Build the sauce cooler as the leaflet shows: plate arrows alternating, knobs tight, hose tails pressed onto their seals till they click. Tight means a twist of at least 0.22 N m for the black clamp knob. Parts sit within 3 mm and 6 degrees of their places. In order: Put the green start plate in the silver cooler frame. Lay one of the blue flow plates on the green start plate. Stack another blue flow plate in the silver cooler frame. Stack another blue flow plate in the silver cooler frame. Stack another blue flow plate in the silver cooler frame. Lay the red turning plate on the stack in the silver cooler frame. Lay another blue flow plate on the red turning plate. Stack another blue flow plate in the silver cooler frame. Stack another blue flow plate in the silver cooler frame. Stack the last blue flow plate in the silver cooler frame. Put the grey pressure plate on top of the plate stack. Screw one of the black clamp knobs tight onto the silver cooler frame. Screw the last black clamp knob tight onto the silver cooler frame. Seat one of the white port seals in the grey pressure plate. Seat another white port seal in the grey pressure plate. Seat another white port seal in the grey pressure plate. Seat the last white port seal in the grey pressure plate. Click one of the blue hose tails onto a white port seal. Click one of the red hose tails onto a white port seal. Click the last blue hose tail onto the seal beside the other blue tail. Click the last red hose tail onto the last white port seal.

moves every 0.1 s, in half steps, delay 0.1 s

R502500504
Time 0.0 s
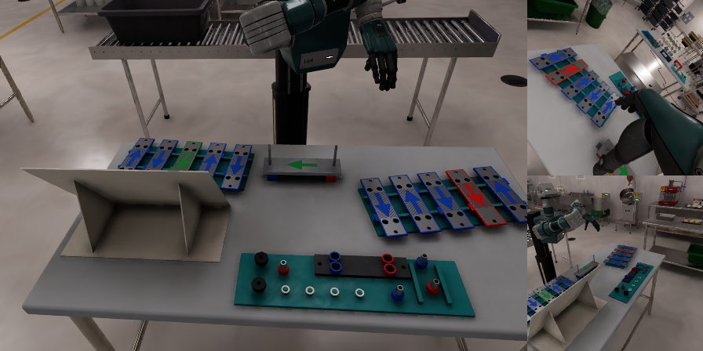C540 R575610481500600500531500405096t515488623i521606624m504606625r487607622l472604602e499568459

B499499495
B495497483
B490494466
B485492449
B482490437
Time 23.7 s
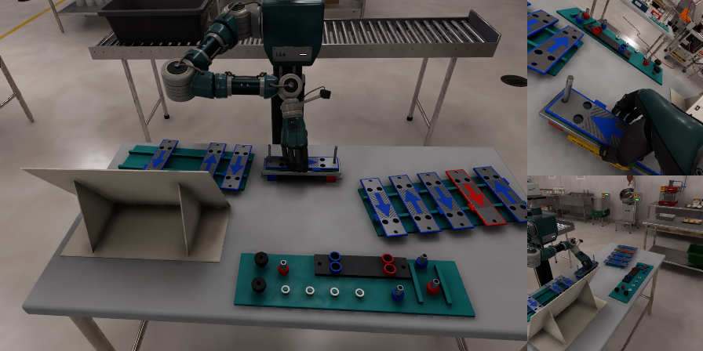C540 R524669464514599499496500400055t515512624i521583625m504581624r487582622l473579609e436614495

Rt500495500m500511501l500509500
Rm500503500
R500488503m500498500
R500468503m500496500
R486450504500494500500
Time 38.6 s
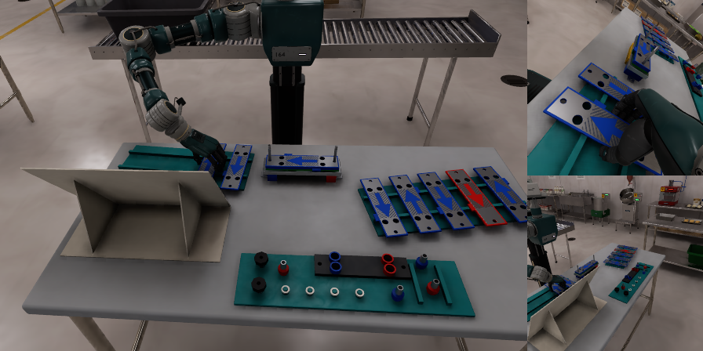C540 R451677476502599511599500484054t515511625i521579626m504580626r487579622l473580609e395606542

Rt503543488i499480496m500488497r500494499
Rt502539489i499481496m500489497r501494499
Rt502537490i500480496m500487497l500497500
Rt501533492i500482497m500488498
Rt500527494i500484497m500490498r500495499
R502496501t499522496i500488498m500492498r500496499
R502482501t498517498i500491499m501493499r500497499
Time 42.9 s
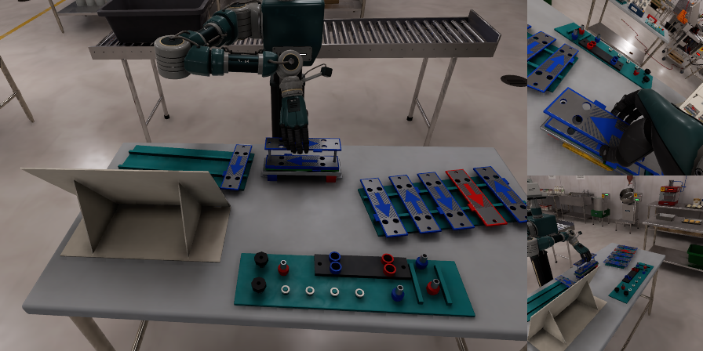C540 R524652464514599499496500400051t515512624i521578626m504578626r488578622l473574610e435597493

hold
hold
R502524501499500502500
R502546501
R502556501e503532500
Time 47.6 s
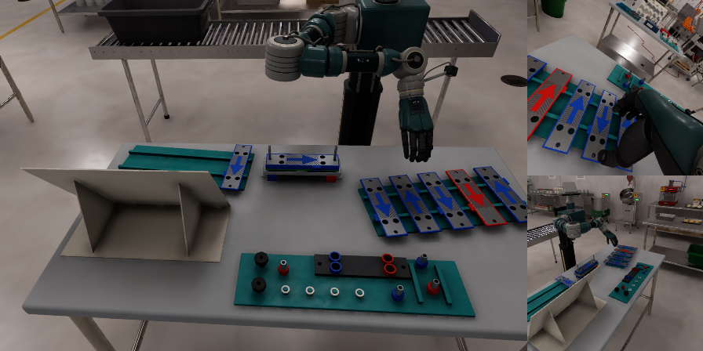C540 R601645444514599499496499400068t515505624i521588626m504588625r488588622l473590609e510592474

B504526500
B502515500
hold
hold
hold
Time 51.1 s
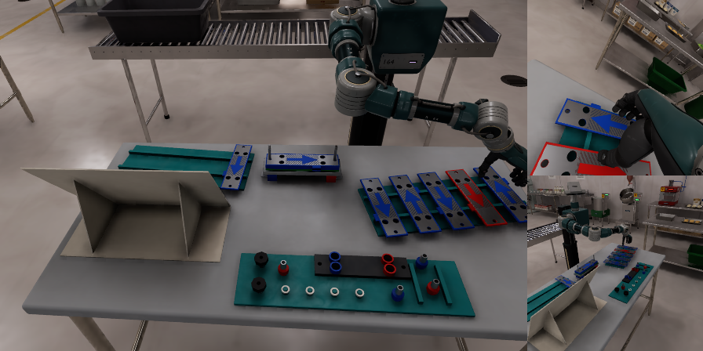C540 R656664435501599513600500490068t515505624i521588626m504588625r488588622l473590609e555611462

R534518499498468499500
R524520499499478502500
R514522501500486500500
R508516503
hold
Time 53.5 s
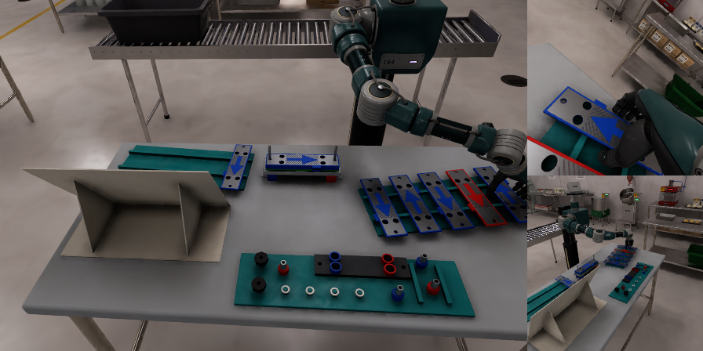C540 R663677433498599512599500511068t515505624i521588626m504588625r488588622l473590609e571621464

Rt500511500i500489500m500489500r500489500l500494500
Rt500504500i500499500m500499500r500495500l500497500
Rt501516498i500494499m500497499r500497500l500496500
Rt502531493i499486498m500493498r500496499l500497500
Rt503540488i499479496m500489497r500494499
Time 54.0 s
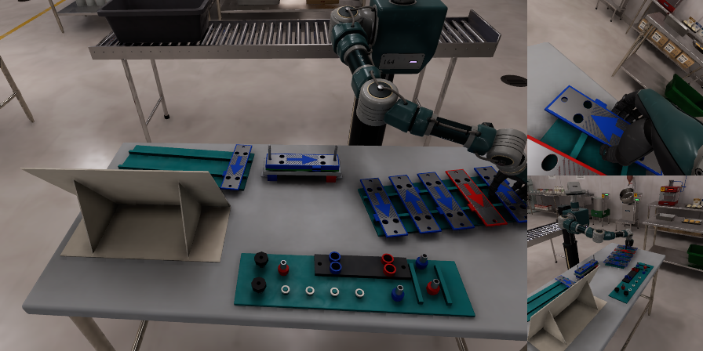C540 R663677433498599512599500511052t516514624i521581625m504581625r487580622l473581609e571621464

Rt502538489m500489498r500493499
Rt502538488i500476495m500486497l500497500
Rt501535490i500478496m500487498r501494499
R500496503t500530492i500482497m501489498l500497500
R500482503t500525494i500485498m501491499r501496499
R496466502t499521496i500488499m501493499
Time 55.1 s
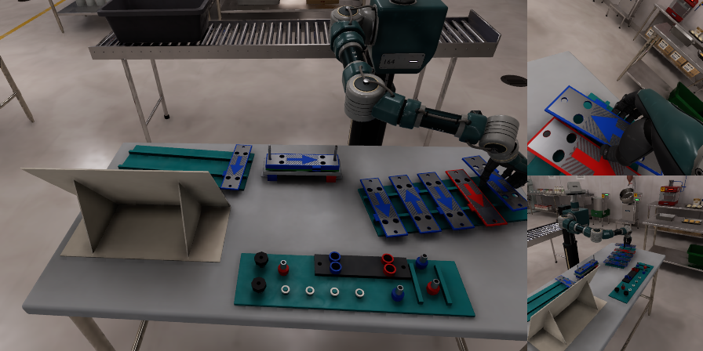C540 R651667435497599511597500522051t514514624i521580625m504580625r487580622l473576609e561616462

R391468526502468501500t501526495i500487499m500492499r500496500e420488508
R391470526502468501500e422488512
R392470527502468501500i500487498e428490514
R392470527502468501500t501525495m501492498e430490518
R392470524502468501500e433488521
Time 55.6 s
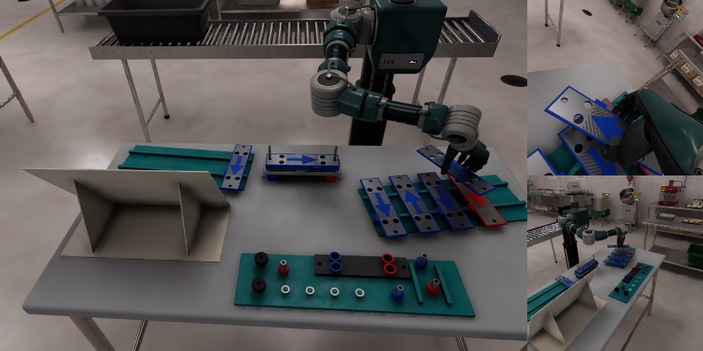C540 R623659442495599509587500548051t514514624i521580626m504580626r487579622l473576609e539613465

R392470524502468501500t502524495i500489498m500493498e436488523
R393470526502468501500e435486528
R392470527503468502500e439484529
R391472526503468502500e438484533
R391472526502468501500e443488534
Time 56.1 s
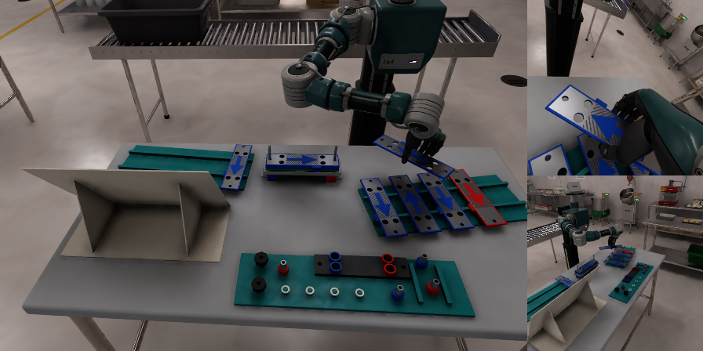C540 R594652448492599507571500571050t515515624i521580625m504580625r487579622l473576609e521610472

R391474526502468501500e442486538
R391480526502468501500t500523496i499487499e448486538
R391486526502468501500e448476540
R389490528502466501500e448458543
R389490528500466503500
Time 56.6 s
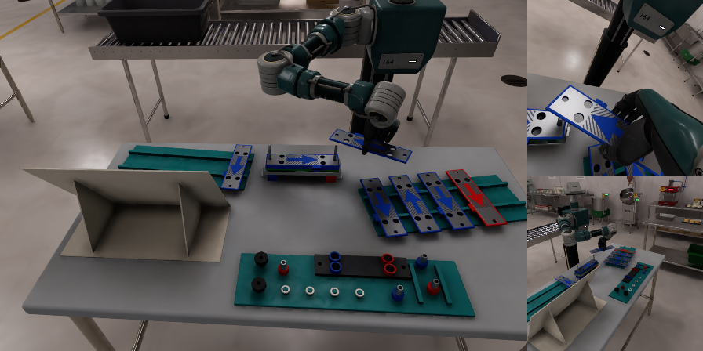C540 R565647454490599505548500588051t515514624i521580625m504580625r487579622l473576609e506605482

R388490526500468503500
R388492526502468501500
R389494525502468501500
R393494526502470501500e467412555
R407496524502474501500e480392545
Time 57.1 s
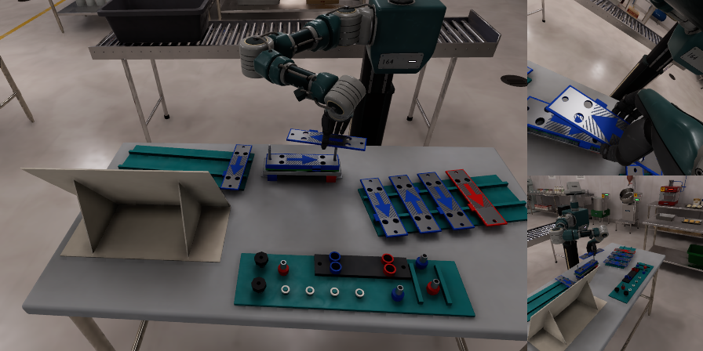C540 R536645460489599501521501598051t515514624i521580625m504580625r487579622l473576609e493599496

R426498520502478501500e485422542
R455512513502486501500e492474519
R481522505500494503500e496504505
R496518502e500508497
R502504501499498502500t499523495r501496499e500502500
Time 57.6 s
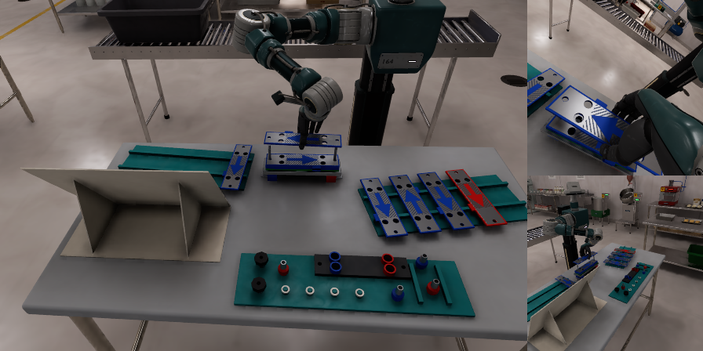C540 R523648463488599500508500600051t515514624i521580625m504580625r487579622l473576609e490585504

R503498502
R503498502500500500500
R503500502500500500500
R503508505498496499500
R505516507497492498500
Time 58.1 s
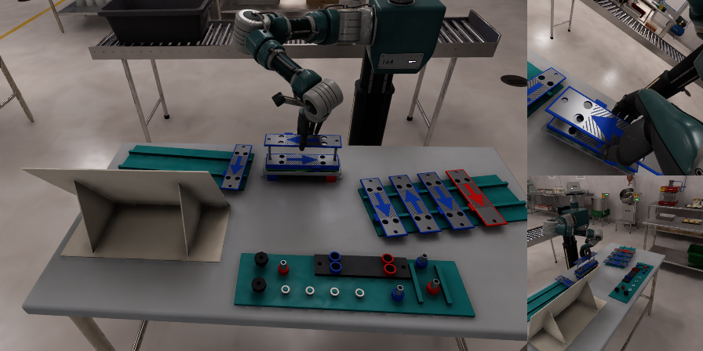C540 R523649463488599500507501600051t514514624i521580625m504580625r488579622l473576609e490585504

R503516505
R503512502499498502500
R503510502
R503510502
R502506501
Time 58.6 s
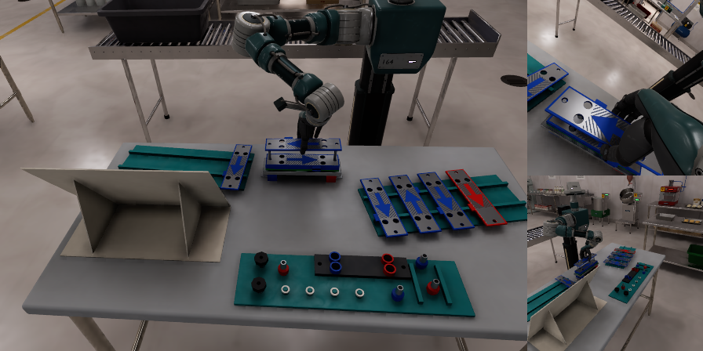C540 R523653464488599499504502600051t514514624i521580625m504580625r488579622l473576609e489587504

hold
hold
R503498502
hold
hold
R503498502
R505498504
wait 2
R503522502
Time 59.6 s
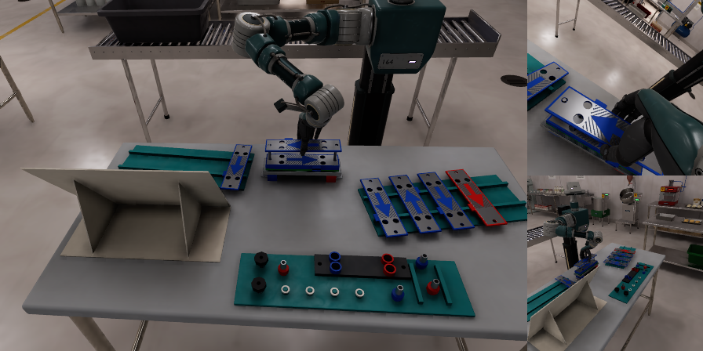C540 R523654464488599498504502600051t515514624i521580625m504580625r488579621l473576609e489587504

R504546501502502501500
R504560501e506516487
R504556501t501511498i500494499m501497499r499499500
R502536504t500494502i500503500m500503501r500502500
Rt500483503i500510501m500506501r500504500l500501500
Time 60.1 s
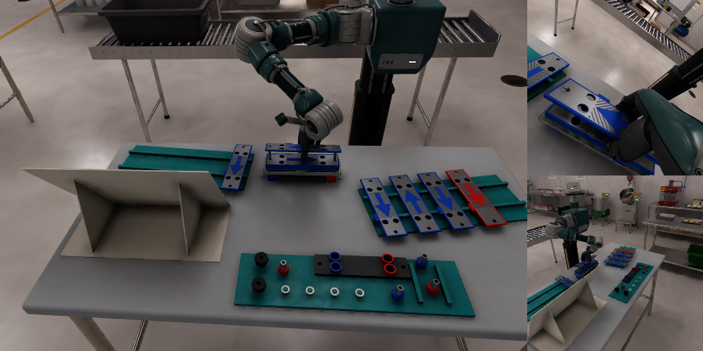C540 R524664463488599500505501600026t514531621i521571624m504573624r488576621l473577609e491590501

Rt500484502i500510501m499508502r500505501
Rt500487501i500507500m499509502r500505501l500503500
Rt500489501i500504500m499510502r500504500l500503500
Rt500491500i500506500m500513503r500506500l500507500
Rt500492500i500506500m500516503r500507500l500509500
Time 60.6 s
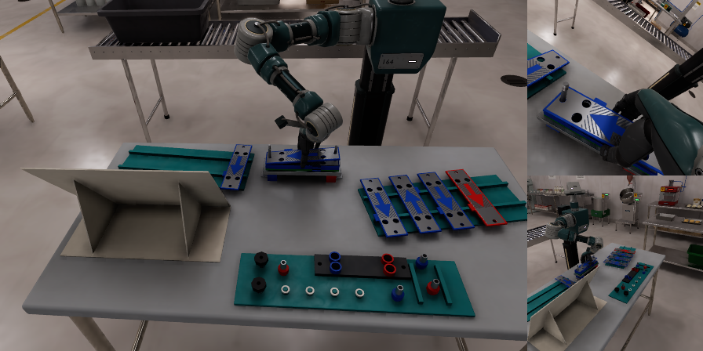C540 R524665464488599500505501600052t514512624i521582625m504575622r488581621l473579609e491591501

Rt500495500i500504500m500519503
Rt501499500m500520503
R500504503m500508501l500502500
R502496501m500497500
R503478502m500493500
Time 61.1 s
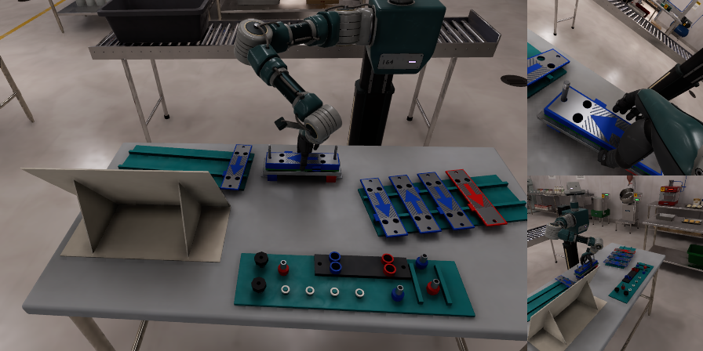C540 R523666464488599500505501600071t515505624i521588625m504595625r488588621l473589609e491591501

R507458501
R532452492499510502500
R562462483499522502500
R591478475500530500500e533486455
R603490472500534500500e538494448
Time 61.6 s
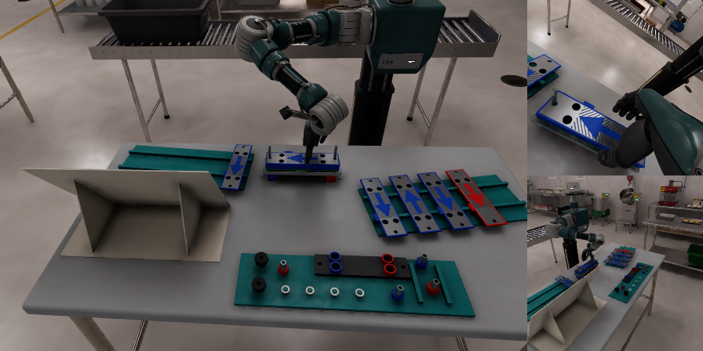C540 R529658462487599500512502599067t515506624i521588625m504588625r488588621l473589609e492588499

R609496471500536500500e541500448
R609500471498538499500e545500449
R609504471498538499500e544504453
R609506471498538499500e546508455
R609508471498538499500e546510457
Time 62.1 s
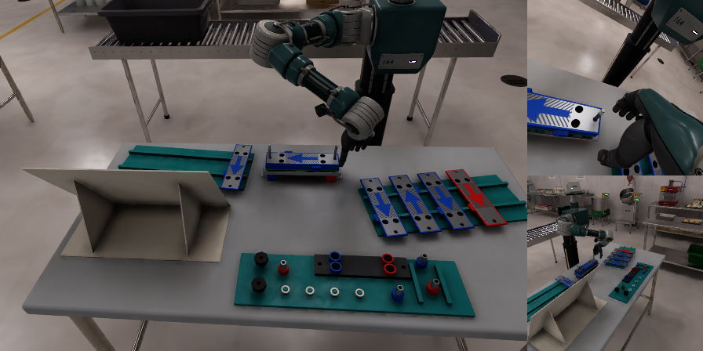C540 R556657454488599504542501591067t515506624i521588625m504588625r488588621l473589609e504587485

R609508471498538499500e551506458
R609508471498536499500e551510461
R609510471498536499500e551510464
R609510471498538499500e552510467
R609508471497538498500e553512468
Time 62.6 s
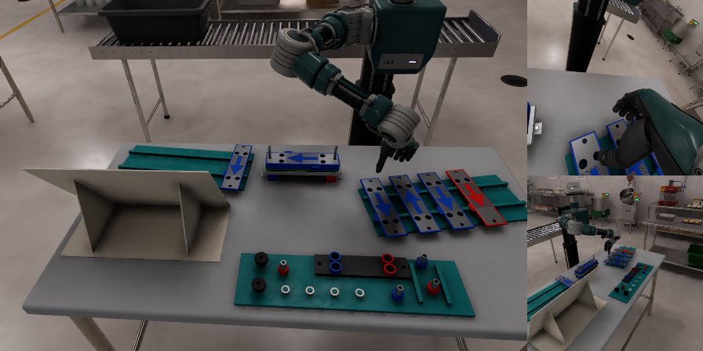C540 R584659447490599508569501572067t515506624i521588625m504588625r488588621l473589609e517589474

R609510471497538498500e558510469
R609510471498538499500e561506471
R609510471498538499500e561508474
R609510471497538498500e565506475
R608510473497538498500
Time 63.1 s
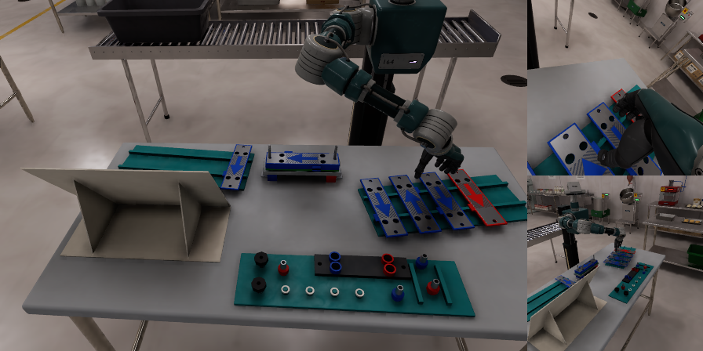C540 R612661439494599511589501545067t515506624i521588625m504588625r488588621l473589609e533591466

R606508472497536500500e566522481
R598510473497534500500e564524484
R584514477498530499500e557516489
R557522486498520499500
R531530493498510499500
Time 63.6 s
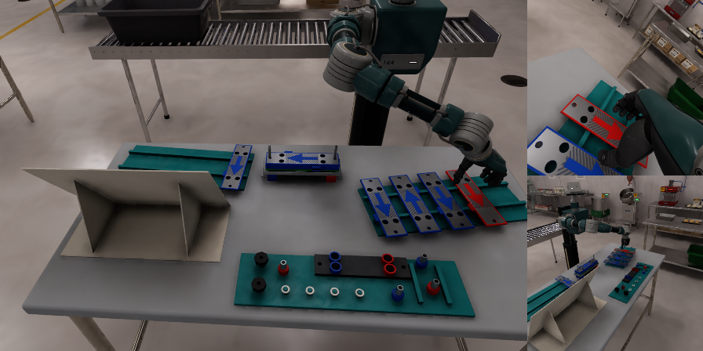C540 R638664432497599512599501516067t515506624i521588625m504588625r488588621l473589609e550594462

R510524497
R503510500
R500500503497500500500
R502500504
hold
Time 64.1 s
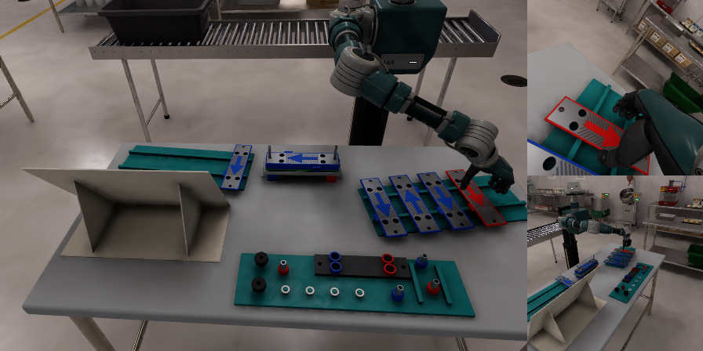C540 R642668431498599511599500511067t515506624i521588625m504588625r488588621l473589609e553596461

hold
hold
hold
R499500502
hold
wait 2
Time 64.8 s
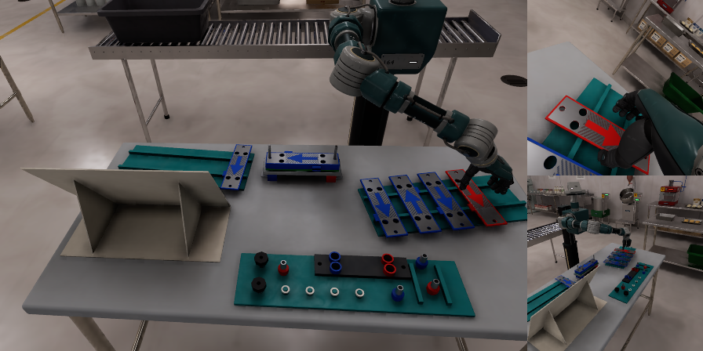C540 R641668431498599511599500511067t515506624i521588625m504588625r488588621l473589609e553596461

R503520502500502500500
R504540501
R502546501
R502534501
R500518503
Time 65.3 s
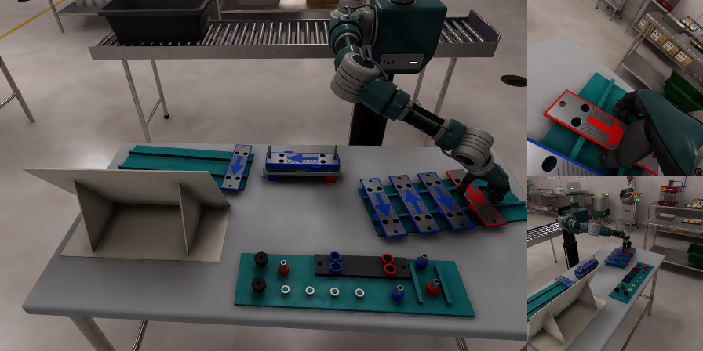C540 R641675430498599511599500510067t515506624i521588625m504588625r488588621l473589609e553601461

R502506501499500502500
R502500501e504492501
Rt500504500i500497500m500497500r500497500l499499500
Rt500510500i500492500m500492500r500491500l499494500
Rt500502500i500499500m500499500r500495500l499496500
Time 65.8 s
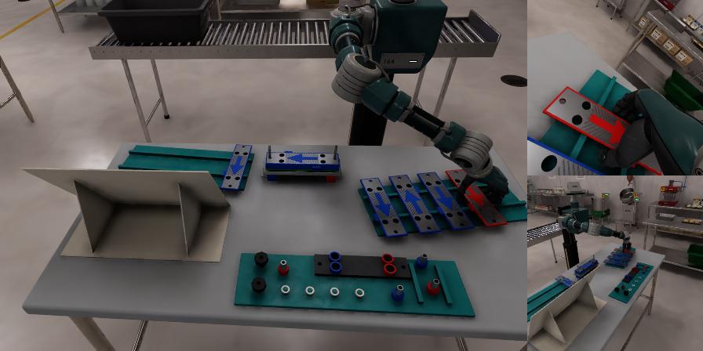C540 R641677430498599511599501510064t515508624i521586625m504586625r488586621l473587610e554601461

Rt500512500i500495500m500497500r500495500l500496499
Rt501526496i500487499m500493499r500497500l500497499
Rt503539490i500479497m500488498
Rt503538488i500478496m500489498r500494499
Rt503539487i500476495m500487497r500493499l500498500
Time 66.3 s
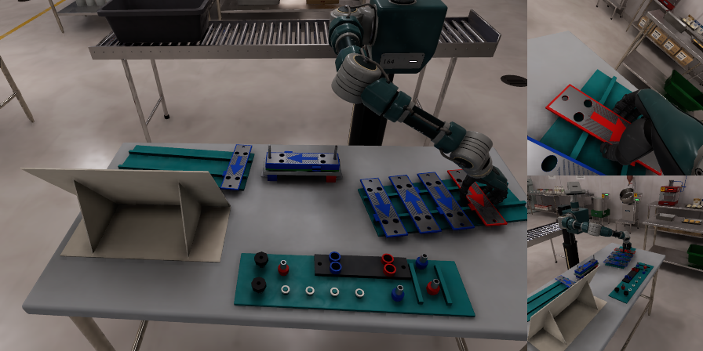C540 R641677430498599511599501510050t516517624i521582625m504582625r488582622l473580609e554601461

Rt502537488l500497500
Rt501534490i500478496m501488498
R500496503t500529492i500482497m501490498r500495500
R498484503t499524494i500485498m501492499r500496500
R491468505500496500500t499520496i499488499m500494499
R469458511500490500500t499517497i499490499m500495499r501497500
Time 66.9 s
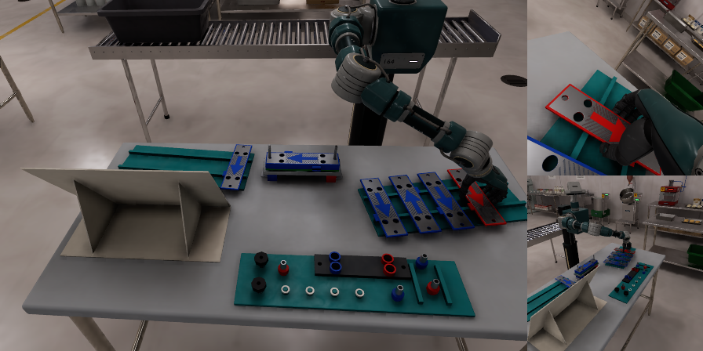C540 R641676431498599511599501510050t516516624i521581625m504581625r487580622l473577609e554601461

R445456518500482500500t499516497
R420456524500472500500i500490499e437482512
R404458529500466500500t500522496i500487499m500493499e432482515
R397460531502464501500t500527494i500485498m500492499r500496499e427484522
R396460532502464501500t501530493i500484498r500495499e430484524
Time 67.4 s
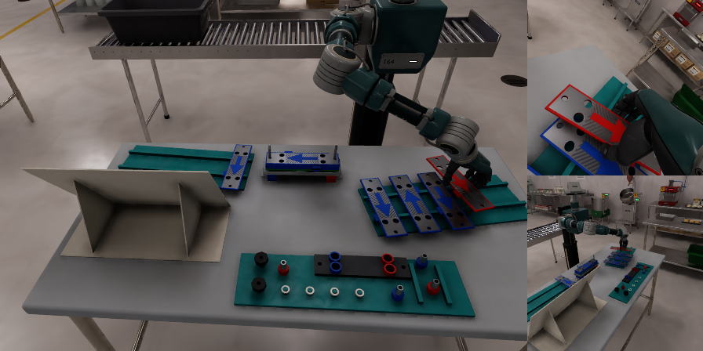C540 R625665435496599510596501529051t515515624i521581625m504581625r488581622l473577609e540595464

R396460532502464501500t501529493e433484527
R396458532502464501500e437484529
R396460532502464501500t501528494e438480533
R396460532502462501500t501526494i500485498r500496500e443482534
R396462532502462501500e443486537
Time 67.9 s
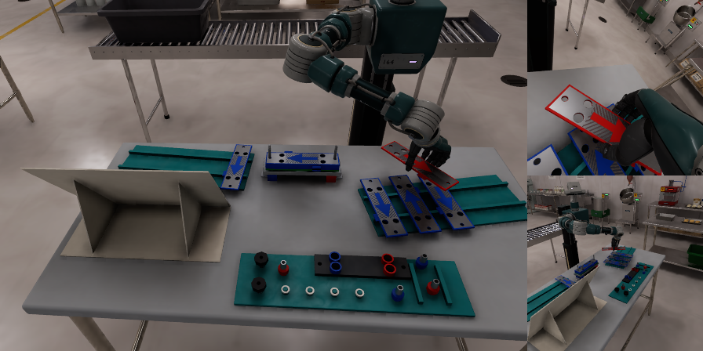C540 R598655443493599508582501557050t515516624i521581625m504581626r488580621l473577609e522590471

R396464532502462501500t500524495i500487498m501493498e444490540
R392474534502462501500t500523496e448488540
R390482533502462501500t500522496e447494545
R390488533502462501500i500488499m500494499e447500548
R389490535502462501500e453498547
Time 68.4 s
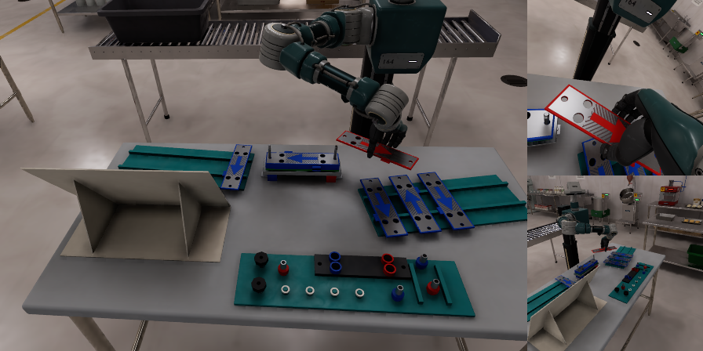C540 R570648451491600504558501581051t515515624i521580625m504580625r488580622l473577609e507587482

R389494535500462503500t501524495e452500551
R389496535500462503500t501525495i499487499m500493499e454504553
R392500534502462501500e458502553
R393502533502462501500t501527494i500485498
R407504528502466501500e469506547
